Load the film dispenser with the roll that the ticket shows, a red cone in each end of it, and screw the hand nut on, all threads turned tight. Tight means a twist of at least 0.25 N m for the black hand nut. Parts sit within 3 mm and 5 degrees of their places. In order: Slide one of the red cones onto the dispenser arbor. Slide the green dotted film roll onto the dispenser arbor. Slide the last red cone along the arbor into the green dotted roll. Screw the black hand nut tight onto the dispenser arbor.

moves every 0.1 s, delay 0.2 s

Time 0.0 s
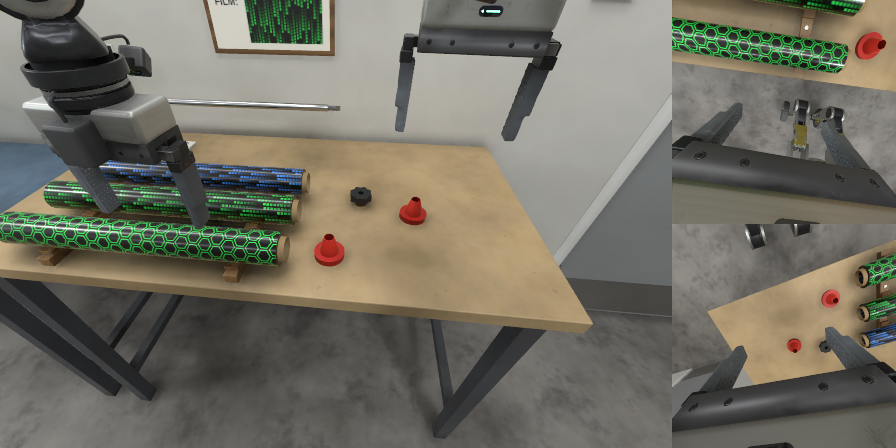C542 R532536332500600500402500520110e579493278 L445555316500600500598500480110e389493272 E512541

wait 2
L499500501
L498501502502500500500
L497501504503501499500e497500495
L496501505503501499500e497500494
L494501507504501499500e497501494
L493502509505502498500e495501492
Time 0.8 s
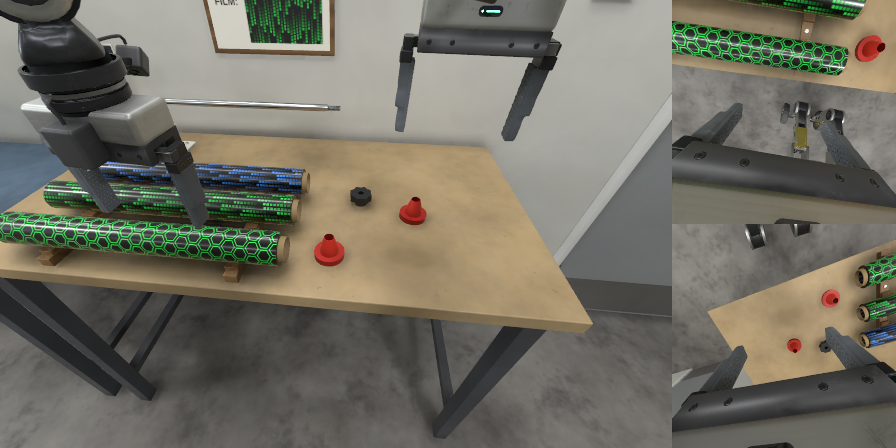C542 R532536332500600500402500520110e579493279 L444555317501600503598500479110e388493270 E512541

L492502509506502498500e494501490
L492502510508502498500e494503489
L491502511509503498500e493504488
L490502512509504498500e493505488
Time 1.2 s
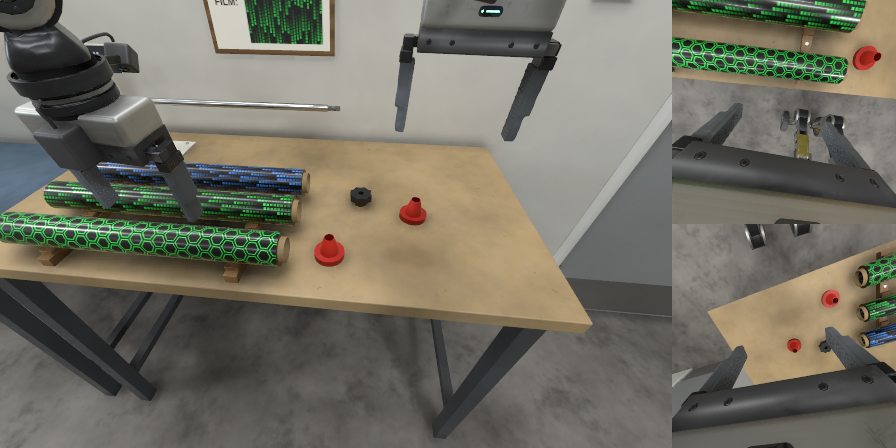C542 R532536332500600500402500520110e579493278 L441556321504599513597499476110e385494266 E512541

L490502513509505498500e492506488
L490502513510505498500e492507487
L490502513511506498500e492508486
L491502513512507498500e491510486
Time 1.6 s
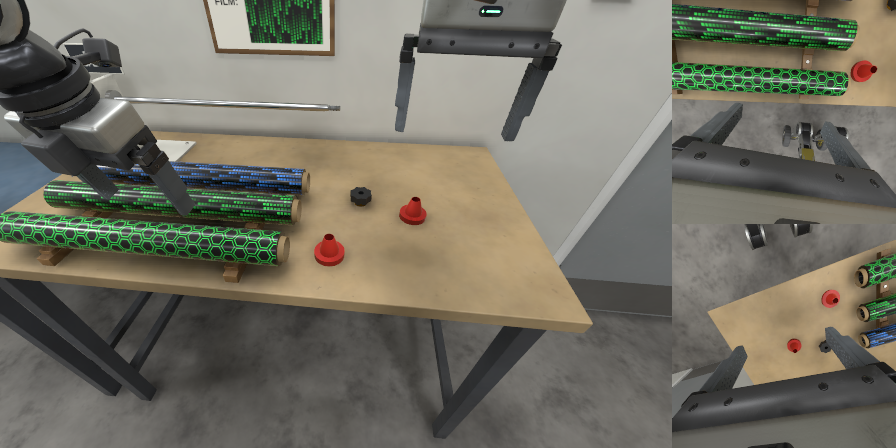C542 R532536332500600500402500520110e579493278 L437557326508597524595500470110e382497260 E512541

L492502514513508498500e492511487
L494502514513509498500e492513488
L497502513514510499500e492515489
L499502512515511499500
